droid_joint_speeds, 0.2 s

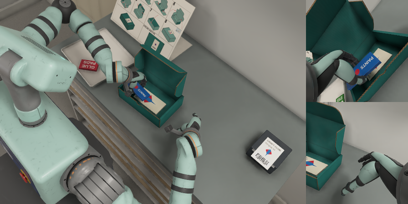R joints 14 42 -7 126 65 -75 65, 465 -198 125, 13 51 -85, 99 0 15, 61, tips 13 -10 103, 13 89 104, 5 37 62. L joints 91 44 -93 121 71 -93 133, 448 54 108, 0 0 -100, -100 3 0, 37, tips 13 -13 104, 18 -63 105, 4 -64 105. Torso joints 249. Base. Camera -15 -462 1110, 39 36 -85, 72 -69 4

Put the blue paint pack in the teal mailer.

[0.00, 0.00, 0.00, 0.00, 0.00, 0.00, 0.00, 0.24, 0.000, 0.000, 0.000, 0.000, 0.000, 0.000, 0.000, 0.000, 0.000, 0.04, -0.66, 0.07, -0.99, 0.28, -0.07, 0.04, 0.72, 0.000, 0.000, 0.000, 0.000, 0.000, 0.000, 0.000, 0.000, 0.000, 0.000, 0.000, 0.000, 0.00]
